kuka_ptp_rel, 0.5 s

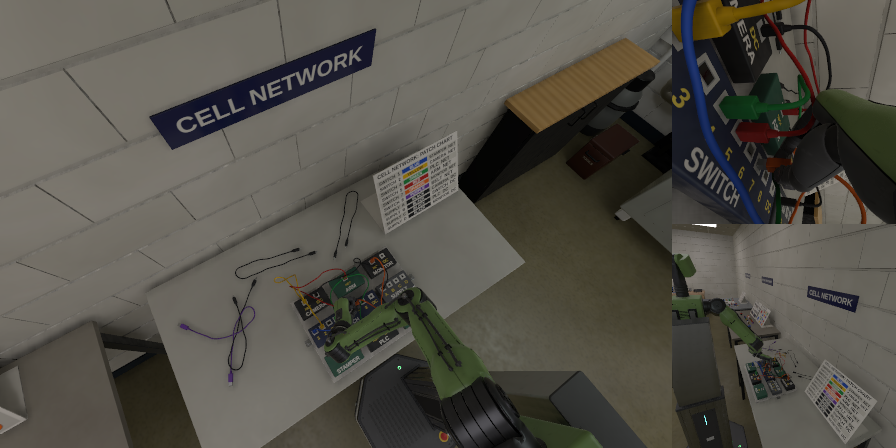R joints -28 38 85 -104 83, 56 -510 922, -73 2 -68, -9 -99 6, 0, tips 10 36 124, 17 56 126, 7 45 63, -10 43 55. Torso joints 935. Base. Camera 257 -370 2116, -24 -35 -91, -85 53 2

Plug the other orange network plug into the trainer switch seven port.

PTP_REL {A1 0.14, A2 -0.14, A3 0.04, A4 -0.12, A5 0.10}
GRIP(0.3)
SET_thumb({thumb_x 0.8, thumb_y 1.6, thumb_z -1.1})
SET_index({index_x 0.3, index_y -1.7, index_z -1.1})
